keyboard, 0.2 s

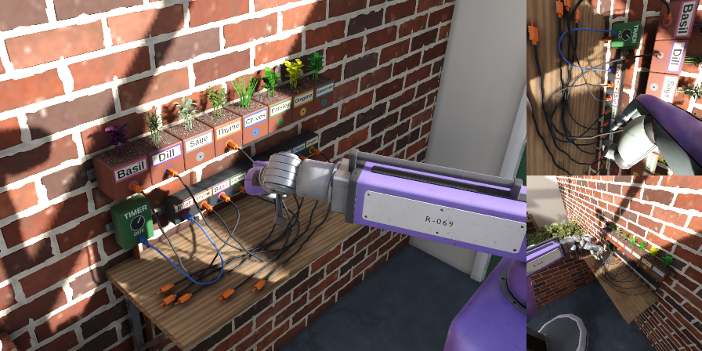R 25 667 1003, 43 64 64, -89 15 44, 7, tips 15 29 122, 15 66 123, 6 36 87, -9 31 78, -18 33 70. Base. Camera 878, 0 53 85, 100 0 0

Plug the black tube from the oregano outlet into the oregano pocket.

> a12 f35 s38 i3 e5 j1
